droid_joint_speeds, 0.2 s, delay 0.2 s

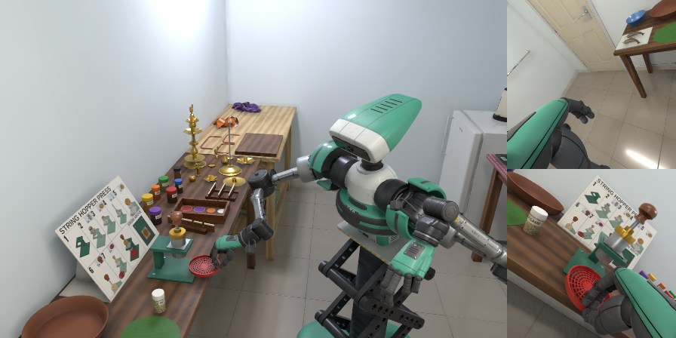R joints 71 42 -77 109 14 -102 99, 566 -197 824, 22 -18 -96, 73 -62 28, 0, tips 14 39 124, 24 52 125, 6 54 125, -10 43 56, -22 42 51. L joints 148 107 -97 129 83 -96 31, 372 416 1072, 1 0 -100, -98 -19 -1, 77, tips 15 -1 124, 24 -93 126, 6 -93 126, -10 -41 66, -21 -40 59. Torso joints 192. Base. Camera 1067 933 1748, -45 -79 -41, -87 50 0

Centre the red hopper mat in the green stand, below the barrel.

[0.01, 0.07, 0.06, -0.28, 0.05, 0.36, -0.16, 1.00, 0.000, 0.000, 0.000, 0.000, 0.000, 0.000, 0.000, 0.000, 0.000, 0.000, 0.000, 0.000, 0.000, 0.000, 0.000, 0.00, 0.00, 0.00, 0.00, 0.00, 0.00, 0.00, 0.20, 0.000, 0.000, 0.000, 0.000, 0.000, 0.000, 0.000, 0.000, 0.000, 0.000, 0.000, 0.000, 0.000, 0.000, 0.000, 0.000, 0.000, 0.000, 0.00]
